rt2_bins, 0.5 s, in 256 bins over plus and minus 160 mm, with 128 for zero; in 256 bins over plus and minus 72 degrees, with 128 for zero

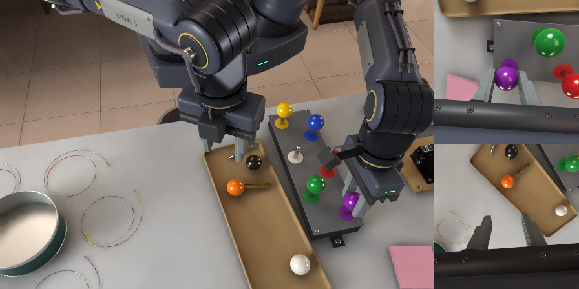R 557 -215 202, -2 6 -100, 70 72 3, 45. L 673 -7 82, 10 -3 -99, -98 19 -11, 34. Camera 870 -350 664, -56 22 -80, 37 93 0

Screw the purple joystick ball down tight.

0 128 128 128 128 128 128 151 128 128 128 139 130 22 200
